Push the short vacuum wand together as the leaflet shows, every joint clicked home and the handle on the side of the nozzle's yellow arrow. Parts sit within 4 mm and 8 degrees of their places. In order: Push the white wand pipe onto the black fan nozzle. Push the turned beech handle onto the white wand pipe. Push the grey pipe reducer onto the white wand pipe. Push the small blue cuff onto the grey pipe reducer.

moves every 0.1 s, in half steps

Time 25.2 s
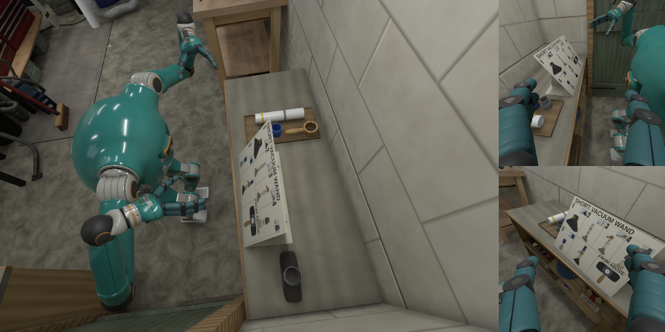C564 R442655307568548555570477433126t500425646i512574647m488574647e384689237 L438655438523532408403512480126t500575645i512426647m488426647e400705504

hold
B500502500
B502506500
B504511500
B506516500
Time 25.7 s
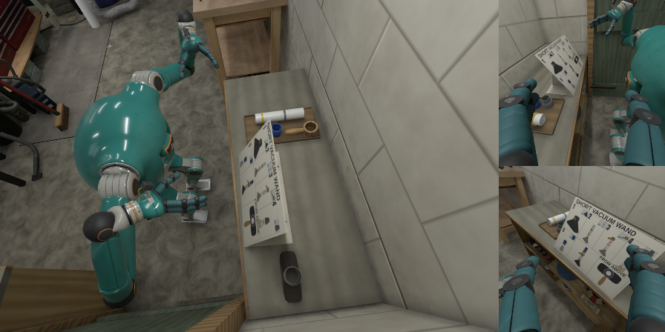C564 R443655309568548555570477433126t500425646i512574647m488574647e385689240 L438655440523532408403512480126t500575645i512426647m488426647e401705507

B507522500
B508526500
B509529500
B511532500
B511535500
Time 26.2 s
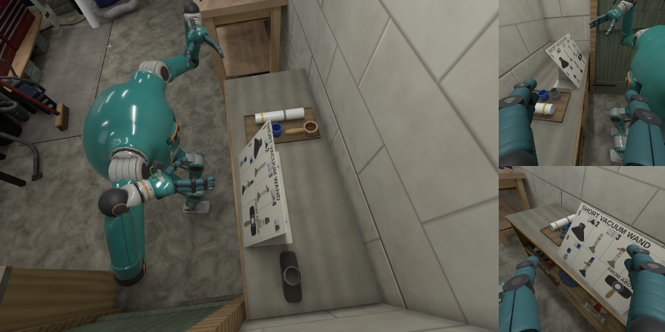C564 R448655326568548556570477433126t500425646i512574647m488574647e390689254 L444655457523533408403512480126t500575645i512426647m488426647e406705521

B511536500
B512536500
B512535500
B511533500
B510530500
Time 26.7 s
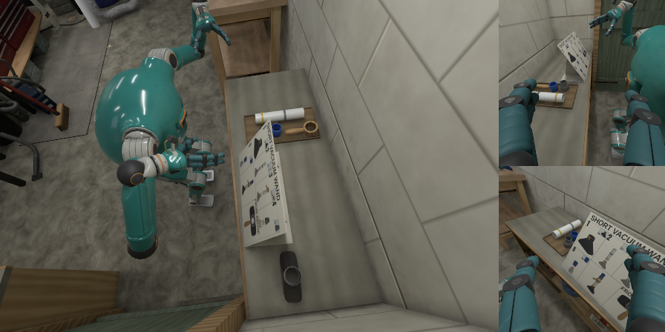C564 R454655344568548555570477433126t500425646i512574647m488574647e396689274 L450655474523532408403512480126t500575645i512426647m488426647e412705541

B509527501
B507524501
B506520500
B505514499
B503509500
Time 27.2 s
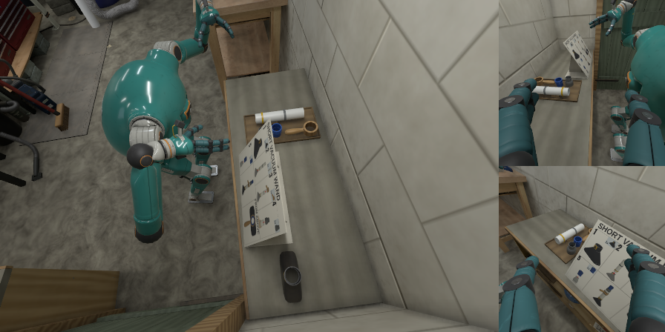C564 R458655356568548555570477433126t500425646i512574647m488574647e400689286 L454655487523532408403512480126t500575645i512426647m488426647e416705553

hold
hold
hold
hold
hold
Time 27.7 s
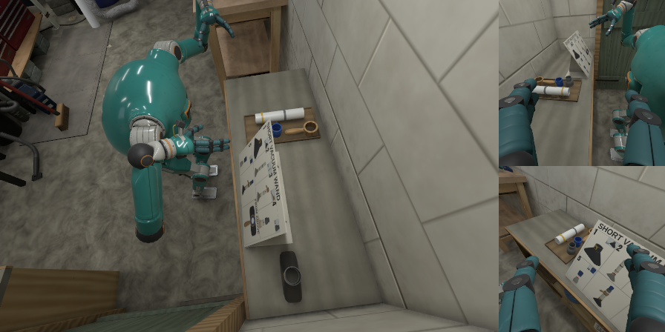C564 R458655356568548556571477433126t500425646i512574647m488574647e400689287 L454655487523532408403512480126t500575645i512426647m488426647e416705554

hold
hold
Re492496499
R500490500e446468492 L500492500e509496495
R498476500e446454492 L498476500e519486489
R496462501500500498500e488462500 L496462501500500498500e520472487
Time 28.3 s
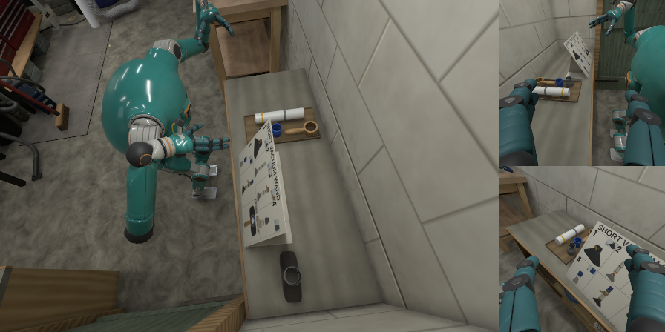C564 R458652357568548555571477433126t500425646i512574647m488574647e393683285 L453652487523532408403512480126t500575645i512426647m488426647e418704553

R498452500e518466501 L500452498e519460489
R500446500e527460502 L500446498e519452491
R500446500500500498500e521458503 L498446500e515452492
R498454500e510462503 L498454500500500498500e507456491
R498462498e505468503 L498462500e503464490
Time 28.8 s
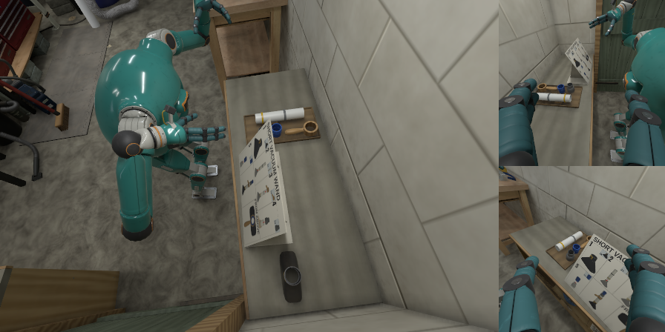C564 R458638357569546556570476433126t500425646i512574647m488574647e398672286 L453639487524532408403513480126t500575645i512426647m488426647e422692550

R498462498e503468504 L498462500e501464490
R498462500e503466504 L498460500e500462488
R500460500e501464506 L500460500e498460488
R500462500e499466506 L500464500502500500500e494462487
R500464500e497466507 L500464500e492460485
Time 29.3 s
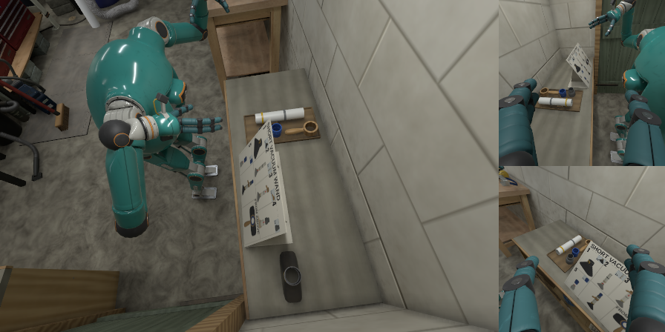C564 R457627357569546556570476433126t500425646i512574647m488574647e399662287 L453628487524532408403514480126t500575645i512426647m488426647e422681547

R502470500e495470509 L504470499500500502500e487466482
R506484499500500502500e492480511 L506484499e481476481
R508500499501500504500e497494508 L506500499501498504500e486492488
R504506499e503502504 L504506499
L502504500
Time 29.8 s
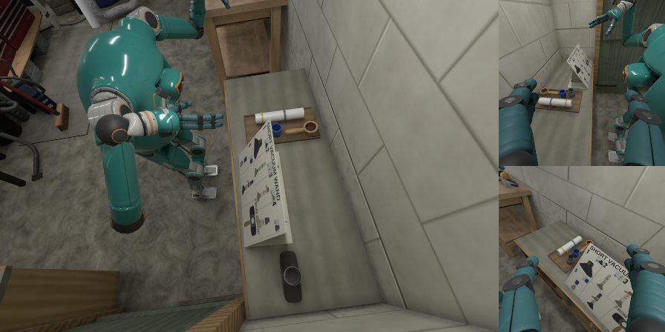C564 R459624357568548556571478433126t500425646i512574647m488574647e397659289 L454625487523532408403511479126t500575645i512426647m488426647e419677543

hold
R498496500
E498500
E481502
E453504
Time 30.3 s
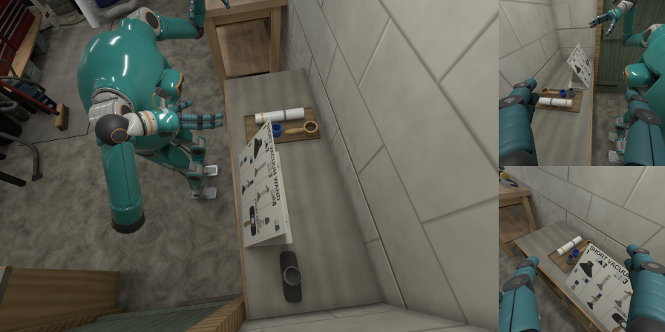C564 R458624357568547556571477433126t500425646i512574647m488574647e398659289 L454624487524532408403512479126t500575645i512426647m488426647e419677543

E425506
E414507
E425507
hold
hold
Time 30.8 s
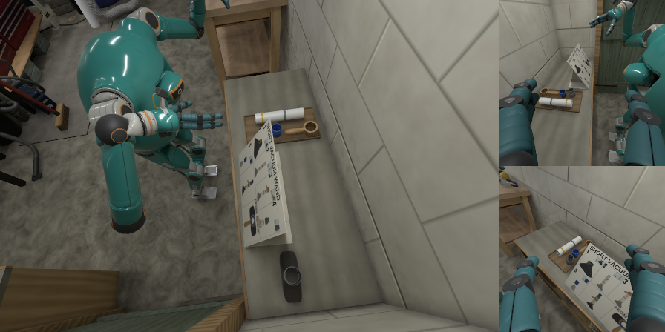C564 R458624357568547556571477433126t500425646i512574647m488574647e398659289 L454624487524532408403512479126t500575645i512426647m488426647e419677543

hold
hold
hold
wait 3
R503500501501500502500
R506500501502500503500
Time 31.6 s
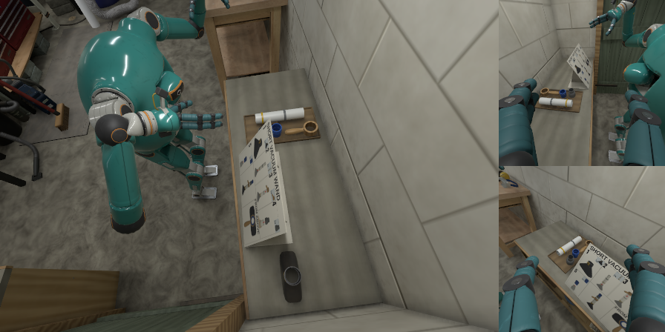C564 R459624357568548556571478433126t500425646i512574647m488574647e398659289 L454624487524532408403512479126t500575645i512426647m488426647e419677543

R510500501506500506500e512504504
R514502503510500508500e519510507
R520504506514498510500e521512508
R526506507516498514500e525512510
R531506511517498515500e532512513
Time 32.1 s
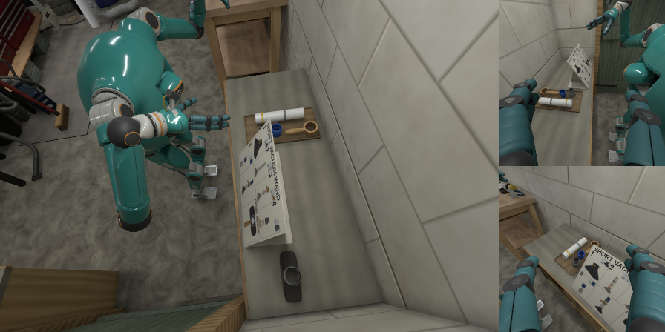C564 R462625358564547561573489432126t500425646i512574647m488574647e403661291 L454624487524532408403511479126t500575645i512426647m488426647e419677543

R536508515518498517500e536512515
R539514520520496520500e540514517
R542514525522496524500e545514521
R547518532522496527500e549512525
R551522539519494530500e554508529
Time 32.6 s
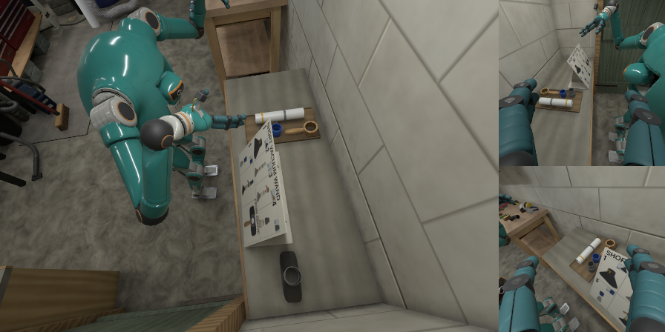C564 R474629365550547573574520436126t500425646i512574647m488574647e414664297 L454624487524532408403512479126t500575645i512426647m488426647e419676543

R553526547518494531500e556508533
R553530557514494534500e559504536
R550534568512492537500e564502540
R548536576509492537500e564498545
R545542582505494537500
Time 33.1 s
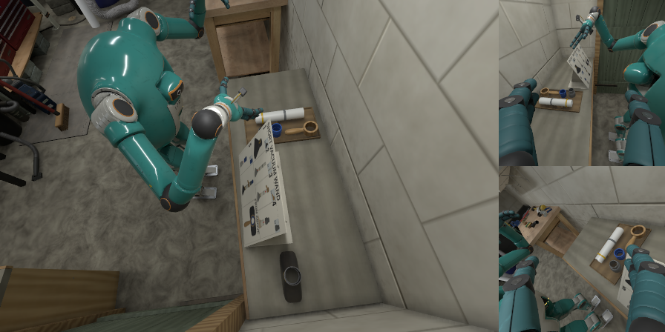C564 R487638382528551582566552446126t500425646i512574647m488574647e431665307 L454624487524532408403512479126t500575645i512426647m488426647e419677543

R541544590500494538500
R535550596494494539500
R529554598489494538500e563476555
R524558596484496534500e558470553
R516560592480498532500e553468557
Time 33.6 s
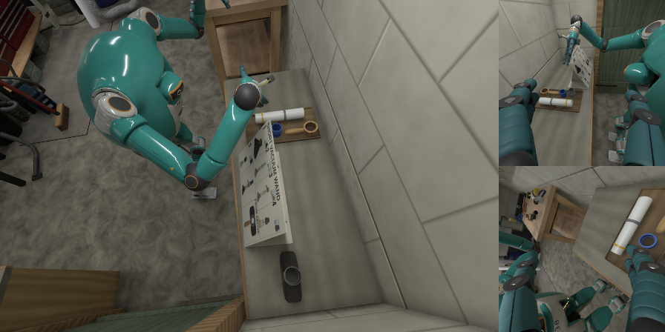C564 R495652408502563578547568444126t500425646i512574647m488574647e449660323 L454624487524532408403512479126t500575645i512426647m488426647e419677543

R511560588476500529500e550464560
R508564580471500525500e546462561
R506566569468502520500e540460560
R506562558467506516500e535458558
R507560548465508513500e531456556
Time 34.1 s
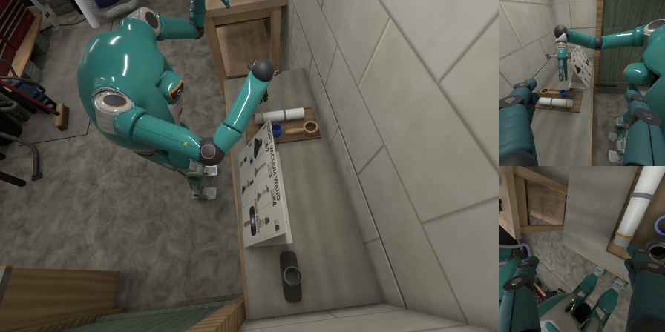C564 R497670428487580558531559425126t500425646i512574647m488574647e461649340 L454624487524532408403512479126t500575645i512426647m488426647e419676543

R508558535463508509500e528456556
R513554525464510504500e522458553
R516546514465512501500e517458549
R518538505467512500500e513458546
R519534500469512496500e511462543
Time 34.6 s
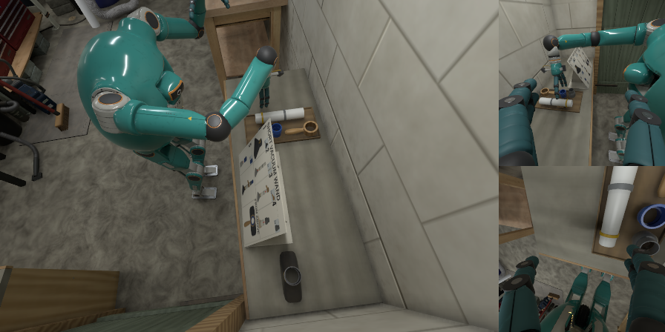C564 R500684434487594532522534409126t500425646i512574647m488574647e466637355 L454624487524532408403512479126t500575645i512426647m488426647e419677543

R521526496471512492500e508464538
R522520490474512493500e505468535
R523514488479510492500e503472531
R521508489480508491500e502474525
R519504488483508492500e501478521
